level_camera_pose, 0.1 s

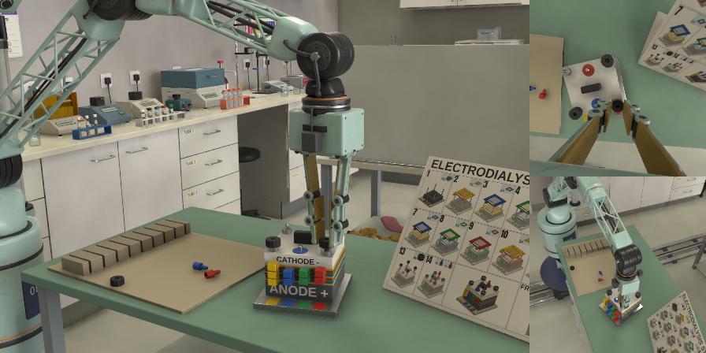R 110 394 1156, 0 100 0, 80 0 -60, 26. Base. Camera 1397, -1 23 97, 100 3 0
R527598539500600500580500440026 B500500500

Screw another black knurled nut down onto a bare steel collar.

R527599539500600500580500440023
